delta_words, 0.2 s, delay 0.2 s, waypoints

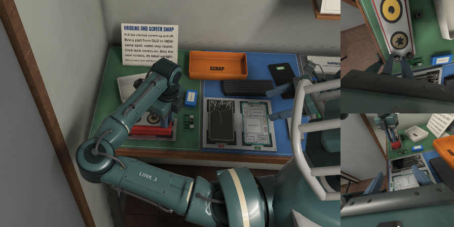R 290 862 734, -86 51 5, 6 0 100, 78. L -12 940 738, -1 100 1, 53 0 85, 21. Base. Camera 1010, 0 77 63, 100 0 0

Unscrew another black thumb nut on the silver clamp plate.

R right 1 tipaway 0 L near 1 cw 52
